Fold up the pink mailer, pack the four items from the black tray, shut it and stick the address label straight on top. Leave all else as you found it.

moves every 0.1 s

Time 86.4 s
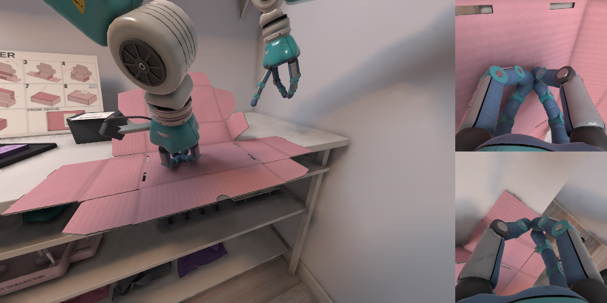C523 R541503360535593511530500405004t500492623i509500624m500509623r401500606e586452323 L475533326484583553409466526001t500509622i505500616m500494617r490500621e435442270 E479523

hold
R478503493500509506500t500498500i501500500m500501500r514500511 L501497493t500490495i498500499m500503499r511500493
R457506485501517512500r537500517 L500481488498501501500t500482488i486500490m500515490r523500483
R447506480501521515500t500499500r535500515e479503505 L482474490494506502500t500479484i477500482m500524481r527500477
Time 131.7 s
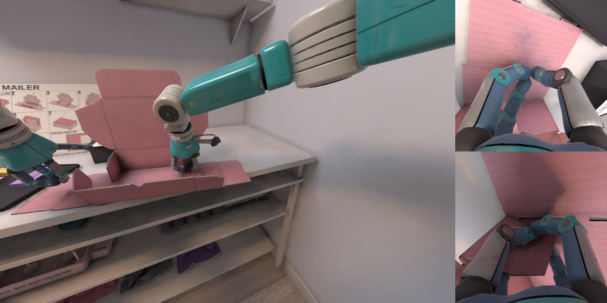C523 R471557359499592540430528434004t500502618i508500616m500520620r485500617e536486317 L395550331491592539403484516004t500509624i509500623m500491623r402500606e385465249 E479523

L498526506
R502512498 L499517501
hold
L500504500
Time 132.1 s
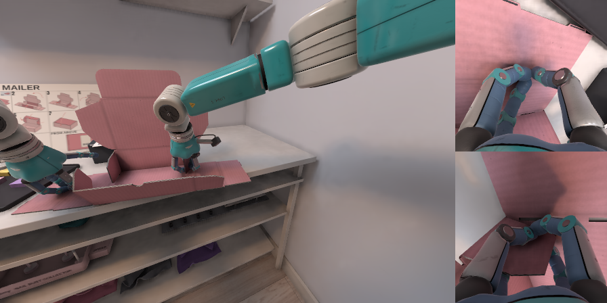C523 R471557359499591540430528434004t500502618i508500616m500520619r484500617e536486317 L395557332491591540403483515004t500509624i508500622m500492623r402500606e386470251 E479523

R501513499 Li501500502
hold
Lm500499501
Li503500503
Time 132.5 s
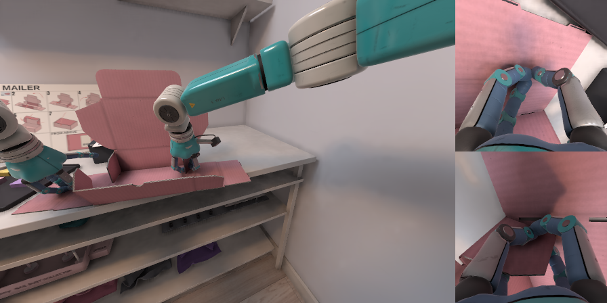C523 R471557359499591540430528434004t500502618i508500616m500520619r485500617e536486317 L394557332491591540403483515004t500509624i507500623m500492623r402500606e386470251 E479523

Li505500503
L500505500
Li503500500m500500499
Li504500500
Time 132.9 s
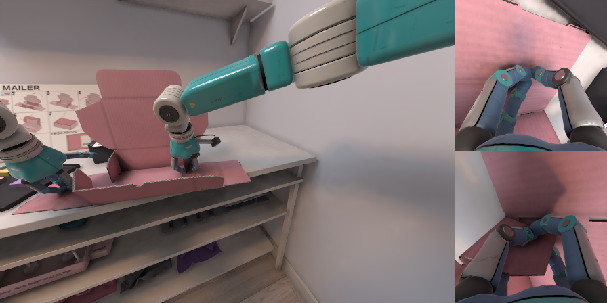C523 R471557359499591540430528434004t500502618i508500616m500520619r485500617e536486317 L394557332491591540403483515004t500509624i507500623m500492623r402500606e386470251 E479523

Li505500500
Li506500501m500500501
hold
L499504500i506500504m500499503
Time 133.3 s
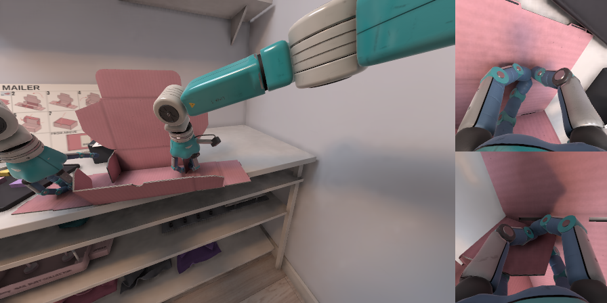C523 R471557359499592540430528434004t500502618i508500616m500520619r485500617e536486317 L395557332491591540403483515003t500509624i509500621m500493622r402500606e386470251 E479523

L499504499499499500500i501500503m500498503
L501505494499497500500
L503506489499496500500
L505506485499495500500
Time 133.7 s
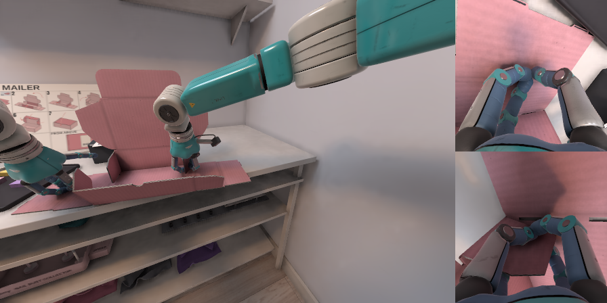C523 R471557359499592540430528434004t500502618i508500616m500520619r485500617e536486317 L395557331489591540402483512002t500509624i507500623m500494623r402500606e386469251 E479523

L505506484499495500500i502500501m500495500
L505506484498495500500m500493500
L506506484498494500500i504500502
L506505485499494500500i506500503m500492501
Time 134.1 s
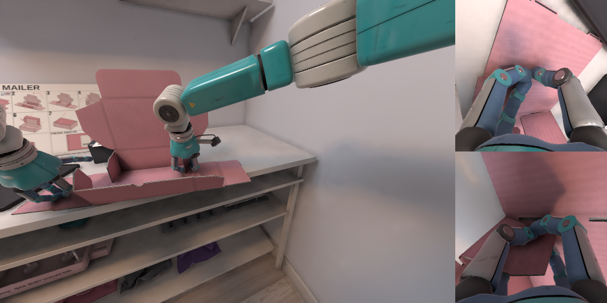C523 R471557359499592540430528434004t500502618i508500616m500520619r485500617e536486317 L398557325486591539402483504004t500509624i506500622m500491622r402500606e385466249 E479523

L506505485499495500500i508500504m500493503
L506505485498495500500i510500505m500494504
L506505486498495499500
L504506490
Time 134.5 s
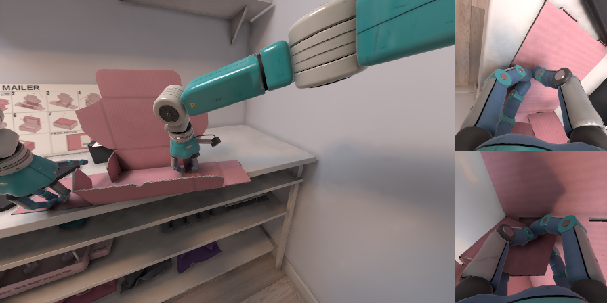C523 R471557359499592540430528434004t500502618i508500616m500520619r485500617e536486317 L400557320483591538401483497005t500509624i507500623m500490622r402500606e383465248 E479523

hold
Li502500501m500502501
Li503500501m500503501
L502506496i504500501m500505500
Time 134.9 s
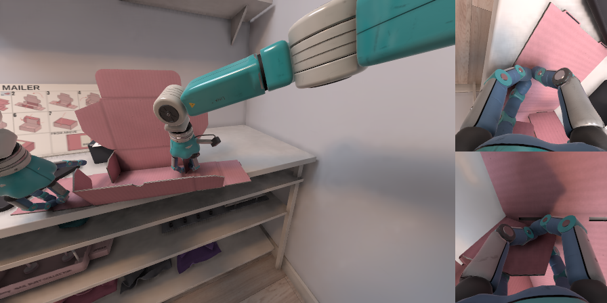C523 R471557359499592540430528434004t500502618i508500616m500520619r485500617e536486317 L400557319483591538401483496004t500509624i507500623m500492623r402500606e383465248 E479523

L505506492499498500500i505500502m500503501
L507506488499496500500i506500502
L509505486498495500500i507500503m500499501
L509505486498495499500
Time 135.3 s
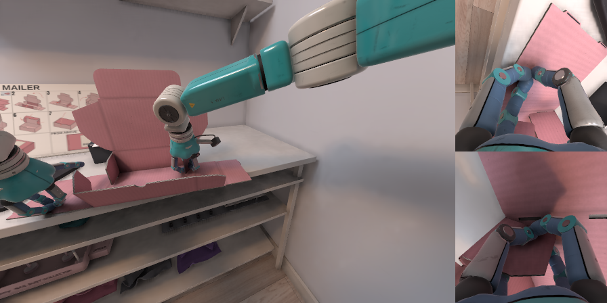C523 R471557359499592540430528434003t500502618i508500616m500519619r484500617e536486317 L403557316481591537402483492001t500509624i508500623m500494623r402500606e383465247 E479523

R502512499 L509505486499495499500
L509505486499495500500
L509505486499495500500i500500501m500495500
L510504486499495499500i501500502m500493501
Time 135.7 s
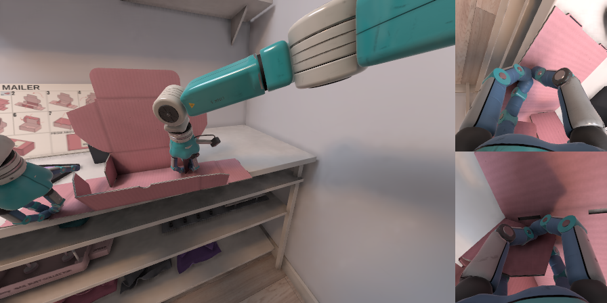C523 R470557359499592540430528434003t500503618i508500616m500519619r484500617e536486317 L406557311478591536403483484002t500509624i508500622m500494623r402500606e382465247 E479523

R503513499 L510504487498495499500m500493501
L509504488498495500500i504500503m500491501
L507504492499497500500i506500504m500492503
Li509500504m500493504
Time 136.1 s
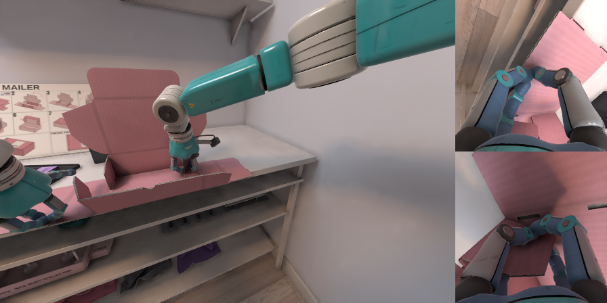C523 R470557359498592540430528434003t500503618i508500616m500519619r484500617e536486317 L409557307476591534404482478006t500509624i505500623m500490621r402500606e382465247 E479523

hold
hold
L502482498e493496492
L503460499499502498500i503500500m500502501
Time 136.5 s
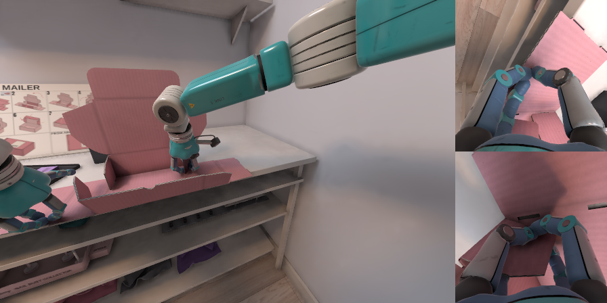C523 R470557359498592540430528434003t500503618i508500616m500519619r484500617e536486316 L409555306476591534404483479009t500509624i510500625m500487624r402500606e381465245 E479523

L506452502499509496500
L514459502497517493500i497500498
L515469503497518492500m500502499
L508485503499510495500
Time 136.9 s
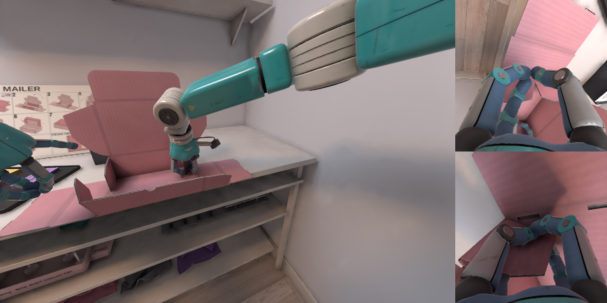C523 R470558359498592540430528434003t500503618i508500616m500519619r484500617e536487316 L414538307491593535400491498004t500509624i509500623m500491623r402500606e378456239 E479523

hold
L500500501
L502496502500503499500
L508487503499511496500
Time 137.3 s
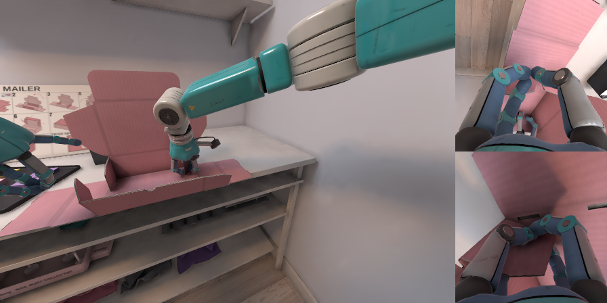C523 R470558359498592540430528434003t500503618i508500616m500519619r484500617e536487316 L415538307493593535400492501004t500509624i509500623m500491623r402500606e377456238 E479523

L516480508498515494500
L525480519499512495500
L532483529499508497500
L536486535
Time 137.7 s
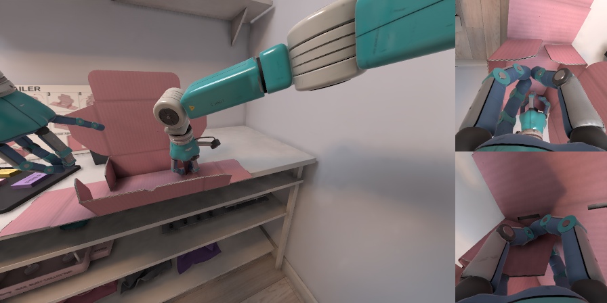C523 R470558359498592540430528434003t500503618i508500616m500519619r484500617e536487316 L426529314506594534402499520004t500509624i509500623m500491623r402500606e381454243 E479523

L537487537e533498533
L538487538
L532488536
L515493530
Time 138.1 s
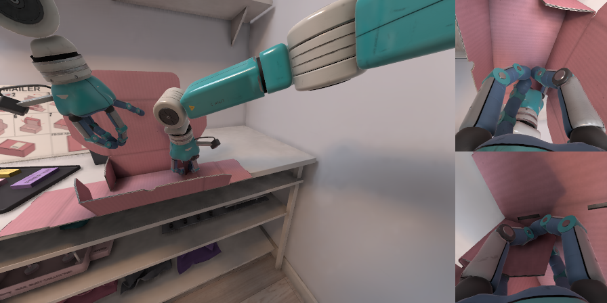C523 R470558359498592540430528434003t500503618i508500616m500519619r484500617e536487316 L441524330507594533402500520004t500509624i509500623m500491623r402500606e396454256 E479523

L498497526
L490500524
L490501524
L490503524
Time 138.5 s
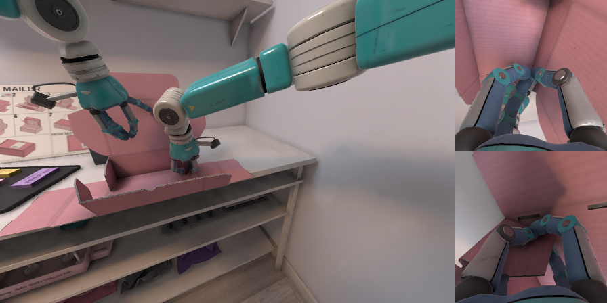C523 R470558359498592540430528434003t500503618i508500616m500519619r484500617e536487316 L439523340507594533402500521004t500509624i509500623m500491623r402500607e401458261 E479523

L491505524
L491507524
L494505515r497500498
L504500489r497500497
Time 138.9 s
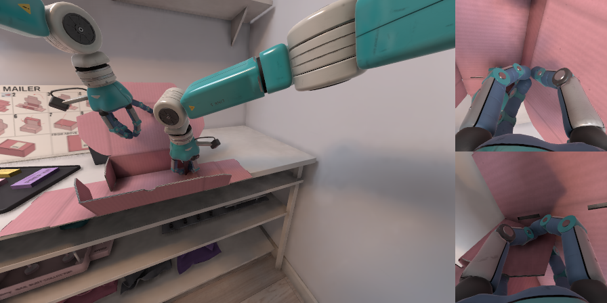C523 R470558359498592540430528434003t500503618i508500616m500519619r484500617e536487316 L435525348507594533402500521004t500509624i509500623m500491623r403500607e406463264 E479523

L513496464r497500497
L514495452r500500499
L507498452r501500501
L491504455
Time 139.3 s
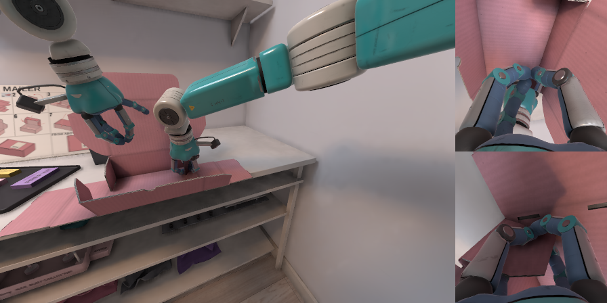C523 R470558359498592540430528434003t500503618i508500616m500519619r484500617e536487316 L440524333507594534402499520004t500509624i509500623m500491623r403500607e395455257 E479523

L476508458e468490471
L469510458
L469510459
L469511459
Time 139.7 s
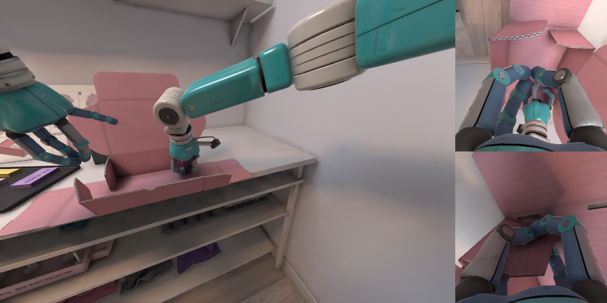C523 R470558359498592540430528434003t500503618i508500616m500519619r484500617e536487316 L429528312507594534402499520004t500509624i509500623m500491623r402500606e382452243 E479523

L471511459
L476512457497501500500
L481514455495502501500e483500470
L484514454493503501500e486497471
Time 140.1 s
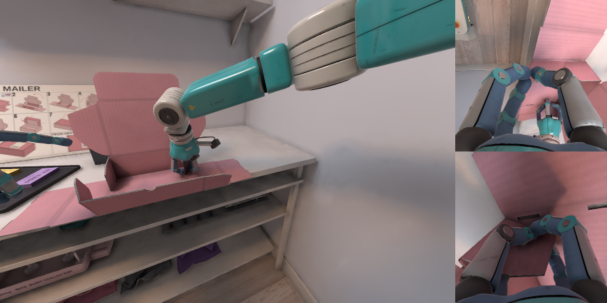C523 R470558359498592540430528434003t500503618i508500616m500519619r484500617e536487316 L418534293506595531402500522004t500509624i509500623m500491623r402500606e372452228 E479523

L486514454493504501500
L487515453493504502500
L488513459494503502500
L493507477496501501500
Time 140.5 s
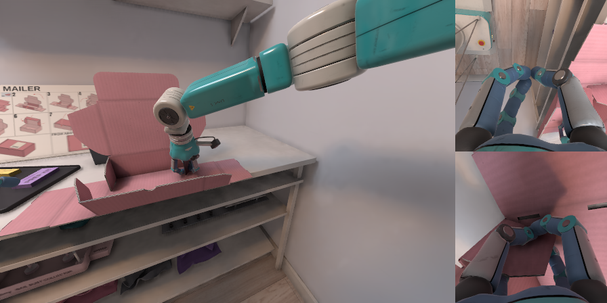C523 R470558359498592540430528434003t500503618i508500616m500519619r484500617e536487316 L413540273505597522404500527004t500509624i509500623m500491623r402500606e367453215 E479523

hold
hold
hold
hold
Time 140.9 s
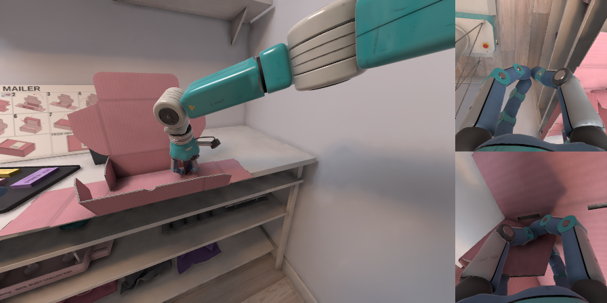C523 R470558359498592540430528434003t500503618i508500616m500519619r484500617e536487316 L413540271505598520404500527004t500509624i509500623m500491623r402500606e367453214 E479523

L501517503503498499500
L503534504506496499500
L504542504507494498500e498529511
L505541505507494498500e500532512
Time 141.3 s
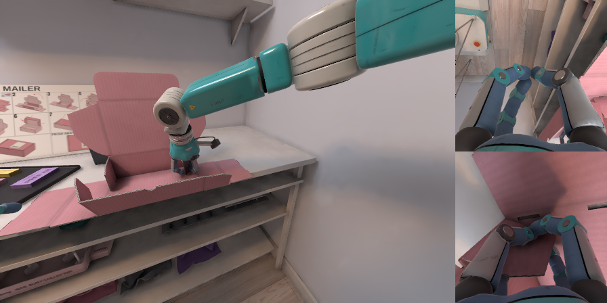C523 R470558359498592540430528434003t500503618i508500616m500519619r484500617e536487316 L414552273506596527402500521004t500509624i509500623m500491623r402500606e366461217 E479523

Re497507497 L505541504507494498500e499537508
L505541504507494498500e498544500
L505541505508495498500e499553492
L506540507510495499500e501558486
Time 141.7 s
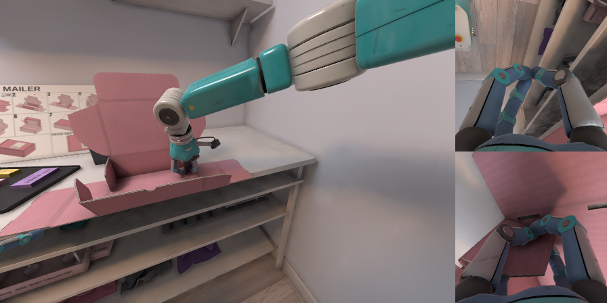C523 R470558359498592540430528434003t500503618i508500616m500519619r484500617e536487316 L416570275505593537401501513004t500509624i509500623m500491623r402500606e366480218 E479523

L506540508511495499500e505560482
L505538509511495499500e509557480
L501526513509496499500e509543482
L497513517508498500500e507527487
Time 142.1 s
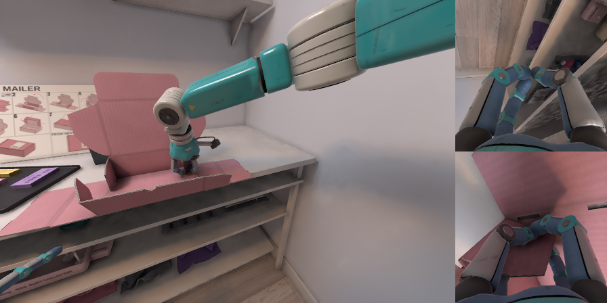C523 R470558359498592540430528434003t500503618i508500616m500519619r484500617e536487316 L417585279504586551400500506004t500509624i509500623m500491623r402500606e369502211 E479523

L494505522507500500500e505517493
L492501524505501500500e505513497
L491496524504500500500e504509499
L492491522503500500500e502505499
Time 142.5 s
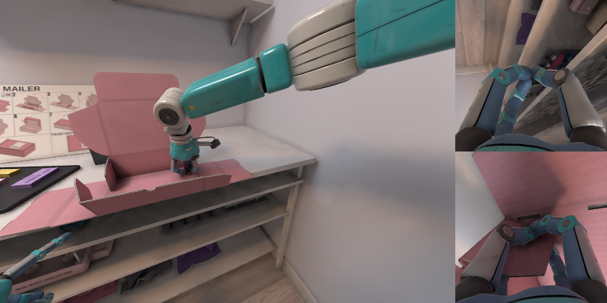C523 R470558359498592540430528434003t500503618i508500616m500519619r484500617e536487316 L414587287504582557400500506004t500509624i509500623m500491623r402500606e371508209 E479523

L493483515501502500500e498498498
L494475509499505500500e495491496
L492471508495508500500e492480502
L491471509492512501500
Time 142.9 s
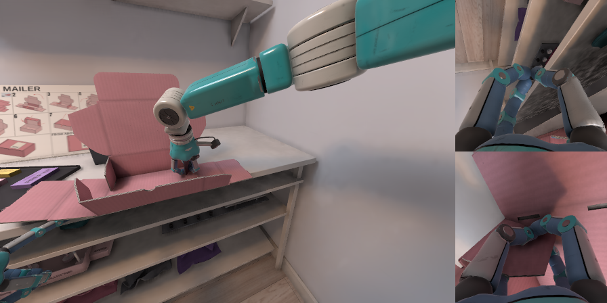C523 R470558359498592540430528434003t500503618i508500616m500519619r484500617e536487316 L411577293507583556401500513004t500509624i509500623m500491623r404500608e369504209 E479523

L490471510490514502500r499500499
L491472508489513503500
L495481505492509502500
Lr498500498
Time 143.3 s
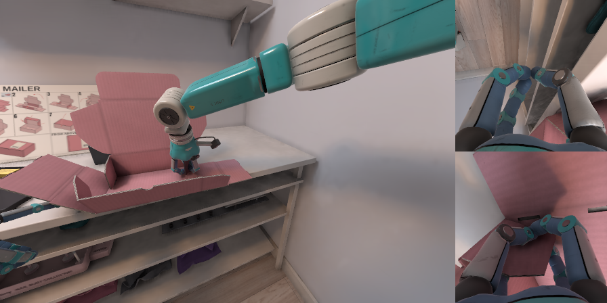C523 R470558359498592540430528434003t500503618i508500616m500519619r484500617e536487316 L408567295513590542405500530004t500509624i509500623m500491623r405500609e367491216 E479523

hold
Lr497500497
L500497503500501500500r496500496
L500487511496506502500r494500495
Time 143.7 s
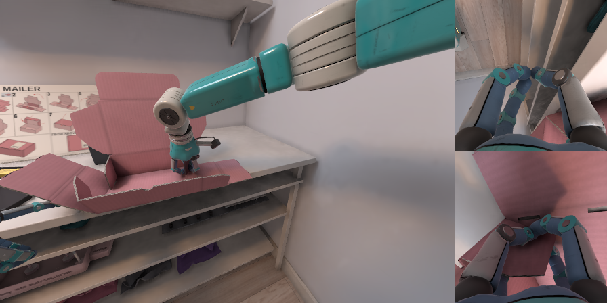C523 R470558359498592540430528434003t500503618i508500616m500519619r484500617e536487316 L408567295513590541405500531004t500509624i509500623m500491623r406500610e367490216 E479523

L501479518492511504500r494500495
L505480516492510503500r493500494
L506489508495505502500
L500506498502497499500r497500497
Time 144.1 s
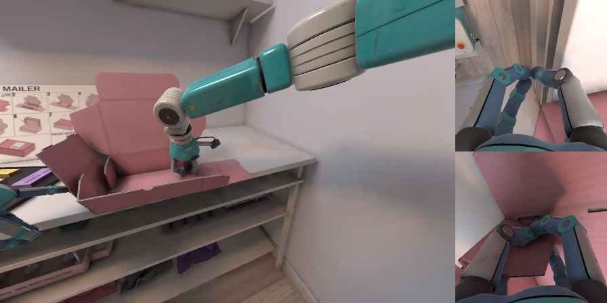C523 R470558359498592540430528434003t500503618i508500616m500519619r484500617e536487316 L409560300514594531409500542004t500509624i509500623m500491623r403500608e369485224 E479523

L494522491509490497500
L495531487513485495500r498500498
L500531489513485495500r497500497e498528475
L502520494508491497500
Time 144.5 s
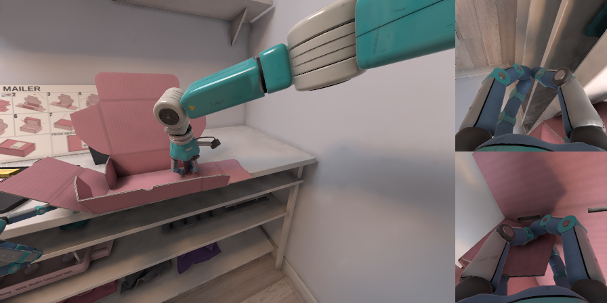C523 R470558359498592540430528434003t500503618i508500616m500519619r484500617e536487316 L407571296512587547403500524004t500509624i509500623m500491623r401500606e367494215 E479523

L501507499503497499500r499500499
hold
hold
R503506499
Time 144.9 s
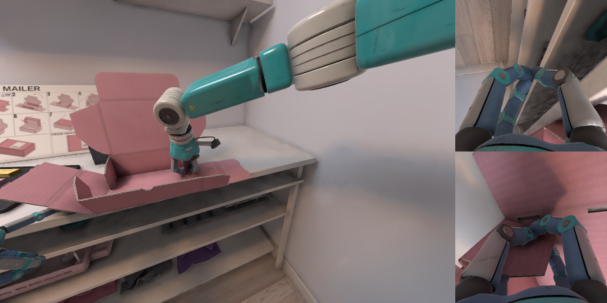C523 R470558359498592540430528434003t500503618i508500616m500519619r484500617e536487316 L408573296511586550402500521004t500509624i509500623m500491623r400500605e367496213 E479523

R503501498
R503500499
hold
hold
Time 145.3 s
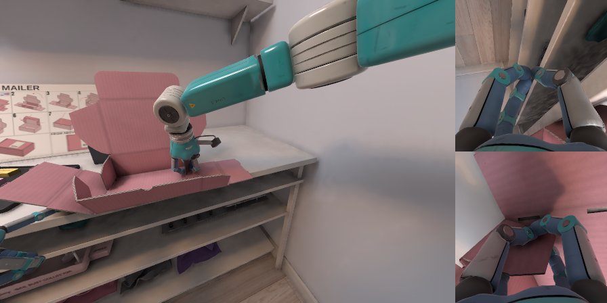C523 R471558358499592539431528433003t500502618i508500616m500519619r484500618e536486316 L408573295511586550402500522004t500509624i509500623m500491623r400500605e368496213 E479523

R502501499
L500499500
hold
hold
